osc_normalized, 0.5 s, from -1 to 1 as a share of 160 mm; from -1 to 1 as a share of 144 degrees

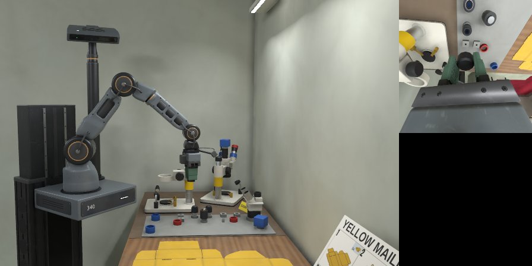R 381 320 987, 1 0 -100, 80 -60 1, 32. Base. Camera 1277 -910 1306, -57 82 -9, 82 57 1

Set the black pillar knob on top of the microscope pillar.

[-0.320, 0.392, 0.470, 0.002, 0.000, 0.302, 1.00, 0.000, 0.000, 0.000]
